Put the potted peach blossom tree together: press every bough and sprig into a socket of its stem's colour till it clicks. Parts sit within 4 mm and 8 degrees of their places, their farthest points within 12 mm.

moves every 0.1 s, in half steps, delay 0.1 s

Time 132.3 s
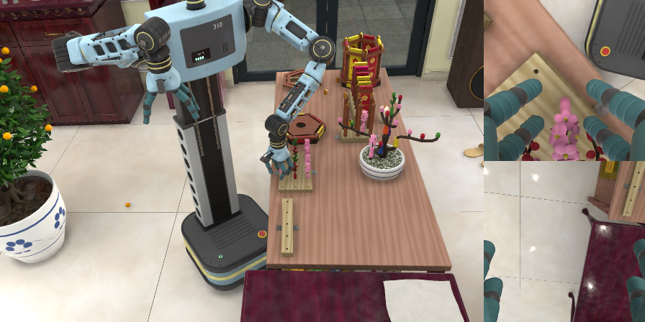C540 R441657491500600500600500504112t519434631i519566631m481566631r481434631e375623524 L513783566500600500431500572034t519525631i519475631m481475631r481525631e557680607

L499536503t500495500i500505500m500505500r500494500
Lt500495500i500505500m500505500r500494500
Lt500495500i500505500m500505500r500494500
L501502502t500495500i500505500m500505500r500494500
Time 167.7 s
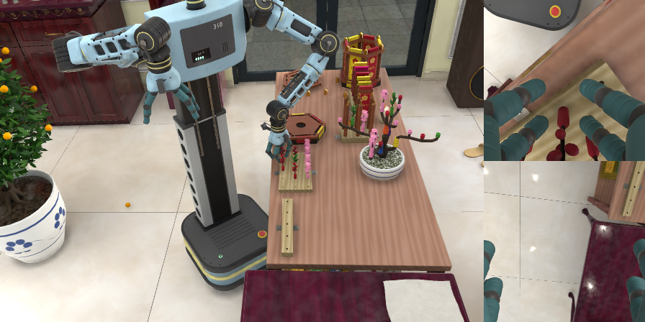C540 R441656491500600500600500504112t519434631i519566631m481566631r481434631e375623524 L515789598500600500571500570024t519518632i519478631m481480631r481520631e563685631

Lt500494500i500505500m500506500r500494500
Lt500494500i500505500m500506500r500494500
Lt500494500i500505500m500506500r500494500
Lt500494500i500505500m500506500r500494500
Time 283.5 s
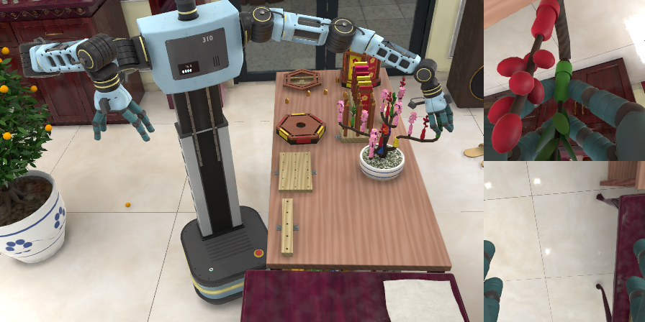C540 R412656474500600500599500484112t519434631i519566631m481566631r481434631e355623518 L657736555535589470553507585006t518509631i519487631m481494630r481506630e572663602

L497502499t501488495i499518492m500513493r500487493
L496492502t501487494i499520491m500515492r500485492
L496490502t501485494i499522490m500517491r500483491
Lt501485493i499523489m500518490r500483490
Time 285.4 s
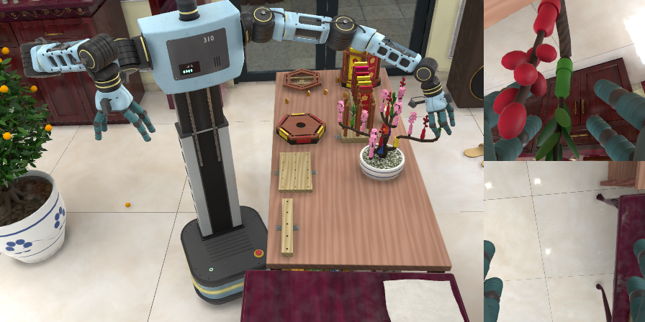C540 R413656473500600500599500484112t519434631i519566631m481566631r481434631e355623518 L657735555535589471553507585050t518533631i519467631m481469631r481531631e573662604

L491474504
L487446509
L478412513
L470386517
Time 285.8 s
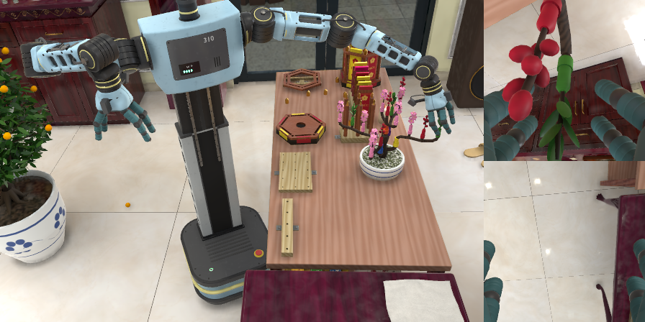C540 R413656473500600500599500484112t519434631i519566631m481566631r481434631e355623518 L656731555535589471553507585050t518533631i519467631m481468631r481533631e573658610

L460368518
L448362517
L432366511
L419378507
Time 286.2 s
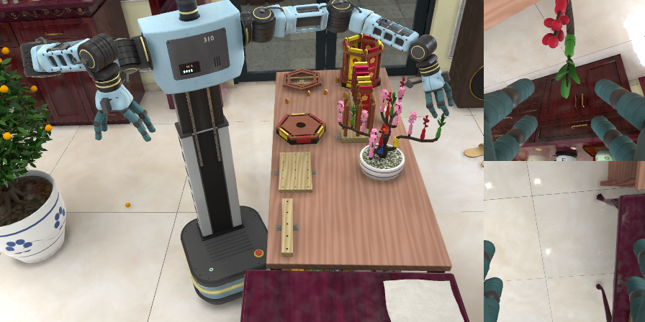C540 R413656474500600500599500484112t519434631i519566631m481566631r481434631e355623518 L651713557535589471553507585050t518533631i519467631m481467631r481533631e572652621

L410404506
L408430507
L418456509e479494553
L433476508
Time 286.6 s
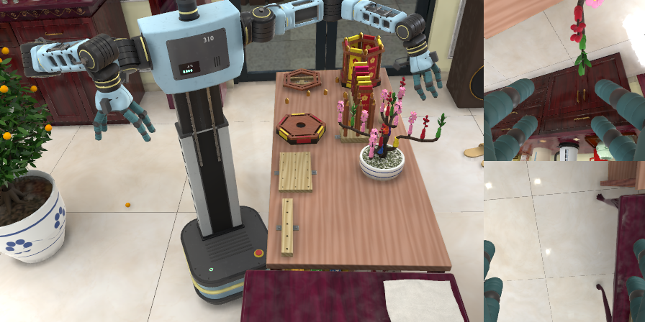C540 R413656473500600500599500484112t519434631i519566631m481566631r481434631e355623518 L638697558536589471553507585050t518533631i519467631m481467631r481533631e569647633

L455490504
hold
L489498501
hold
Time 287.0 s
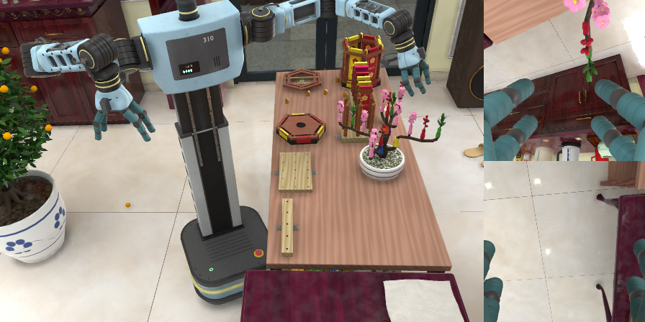C540 R413656473500600500599500484112t519434631i519566631m481566631r481434631e355623518 L630694559536589471553507585050t518533631i519467631m481467631r481533631e566647638

hold
hold
hold
hold
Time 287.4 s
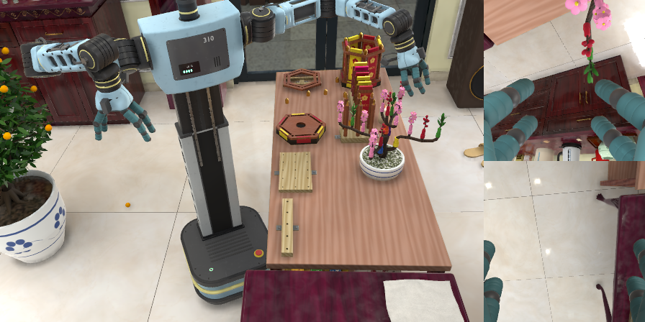C540 R413656473500600500599500484112t519434631i519566631m481566631r481434631e355623518 L630694559535589471553507585050t518533631i519467631m481467631r481533631e566647638

hold
hold
hold
hold
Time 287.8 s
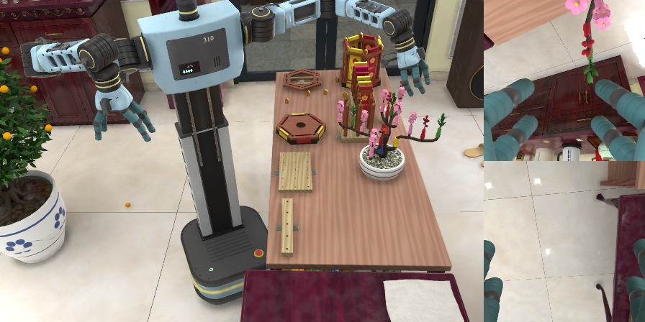C540 R413656473500600500599500484112t519434631i519566631m481566631r481434631e355623518 L630694559535589471553507585050t518533631i519467631m481467631r481533631e566647638

done
